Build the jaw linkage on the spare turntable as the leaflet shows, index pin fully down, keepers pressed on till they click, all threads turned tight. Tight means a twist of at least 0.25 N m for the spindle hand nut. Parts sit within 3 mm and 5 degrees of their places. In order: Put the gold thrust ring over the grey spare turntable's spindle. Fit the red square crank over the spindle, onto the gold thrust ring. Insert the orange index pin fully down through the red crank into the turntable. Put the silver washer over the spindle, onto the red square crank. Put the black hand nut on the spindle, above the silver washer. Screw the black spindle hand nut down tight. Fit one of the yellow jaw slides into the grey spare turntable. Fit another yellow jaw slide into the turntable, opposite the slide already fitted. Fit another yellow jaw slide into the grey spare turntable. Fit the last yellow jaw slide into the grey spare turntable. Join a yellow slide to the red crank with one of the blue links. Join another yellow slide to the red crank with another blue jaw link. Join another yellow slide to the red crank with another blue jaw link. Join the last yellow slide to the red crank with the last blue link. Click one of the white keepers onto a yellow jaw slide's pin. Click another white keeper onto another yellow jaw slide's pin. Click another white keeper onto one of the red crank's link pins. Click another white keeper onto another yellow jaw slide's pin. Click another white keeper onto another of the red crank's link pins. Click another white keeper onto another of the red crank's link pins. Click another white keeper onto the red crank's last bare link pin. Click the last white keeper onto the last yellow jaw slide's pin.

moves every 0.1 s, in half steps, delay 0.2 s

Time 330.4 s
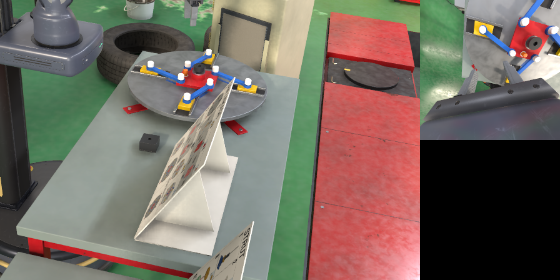C534 R503706727500600499532499405060e441595706

hold
hold
hold
hold
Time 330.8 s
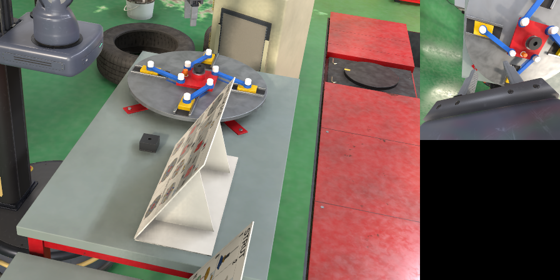C534 R503706727500600499532499405060e441595706

hold
hold
hold
hold
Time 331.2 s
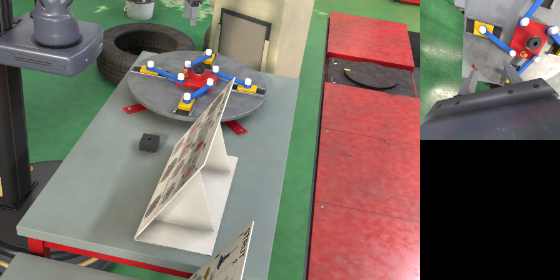C534 R503706727500600499532499405060e441595706

done
